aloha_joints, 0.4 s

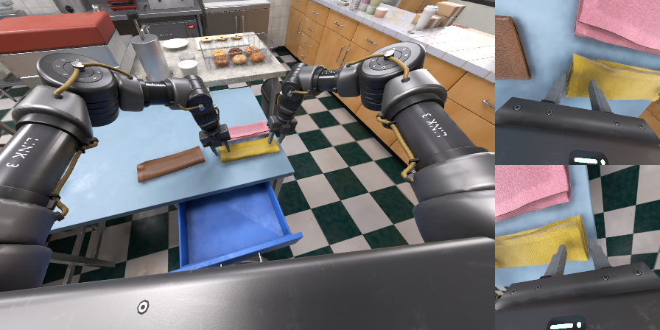R joints 96 15 -124 65 -55 26 -44, 638 -186 876, -3 17 -99, 15 -97 -17, 43. L joints 96 6 -119 74 -54 16 -9, 599 56 876, 2 -17 -99, 15 -97 17, 44. Torso joints 736. Base. Head -6 54. Camera 122 -7 1422, 58 -6 -81, -10 -100 0
[1.678, 0.104, -2.080, 1.286, -0.945, 0.272, -0.163, 0.40, 1.682, 0.270, -2.167, 1.136, -0.960, 0.447, -0.762, 0.39, 0.736, 0.000, 0.000, 0.000, -0.099, 0.948]

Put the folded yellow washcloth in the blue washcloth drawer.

[1.665, 0.116, -2.076, 1.293, -0.925, 0.256, -0.167, 0.40, 1.668, 0.282, -2.159, 1.134, -0.942, 0.447, -0.765, 0.39, 0.736, 0.000, 0.000, -0.001, -0.100, 0.947]
